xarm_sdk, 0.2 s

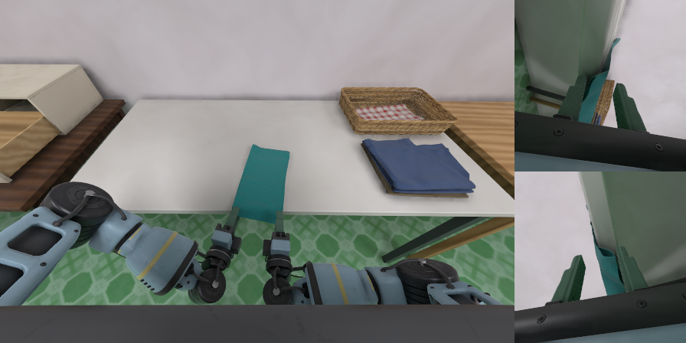R 448 -69 2, 99 -8 -10, -10 2 -100, 42. L 459 69 8, 96 -24 -16, 15 -3 99, 36. Base. Head 0 50. Camera 191 0 544, 64 0 -77, 0 -100 0
right.set_servo_cartesian([448.0, -68.9, 1.8, -95.6, 0.8, -94.7])
right.set_gripper_position(321)
left.set_servo_cartesian([459.2, 68.6, 8.1, 99.0, 0.5, 75.9])
left.set_gripper_position(278)
base.move(0.0, 0.0, 0.0)
head.move(-0.1, 49.9)

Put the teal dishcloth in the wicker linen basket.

right.set_servo_cartesian([448.5, -69.2, 1.7, -95.5, 0.8, -94.7])
left.set_servo_cartesian([459.2, 68.2, 7.8, 99.0, 0.5, 75.8])
left.set_gripper_position(154)
base.move(0.0, -0.1, 0.0)
